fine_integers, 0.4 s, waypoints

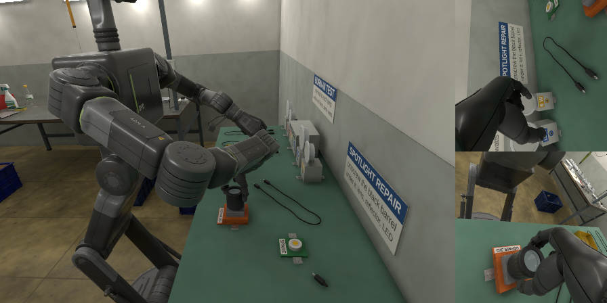R 339 -43 97, 0 -1 -100, -79 61 -1, 63, tips 14 7 125, 24 85 125, 6 86 126, -10 41 62, -22 40 56. L 423 218 172, 50 38 -77, -61 79 0, 41, tips 15 -8 125, 15 -85 125, 6 -44 74, -10 -40 66, -21 -39 60. Base. Camera 428 -756 587, -13 90 -42, 99 12 -6
33851,-4298,9657,13896,-28110,146,6338,1431,735,12463,2363,8536,12540,633,8609,12570,-993,4102,6199,-2158,3952,5621,42267,21834,17228,-7945,23457,2814,4078,1523,-849,12465,1501,-8476,12542,593,-4380,7383,-984,-4023,6622,-2087,-3898,5967,0,0,0

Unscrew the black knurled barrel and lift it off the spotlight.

33746,-4366,9618,652,-31359,18,6394,1452,747,12464,2362,8555,12540,644,8633,12572,-994,4106,6458,-2158,3952,5821,42209,21820,17273,-7938,23438,2828,4065,1527,-912,12460,1504,-8497,12542,593,-4377,7461,-1002,-3973,6600,-2056,-3896,5916,-19,36,3
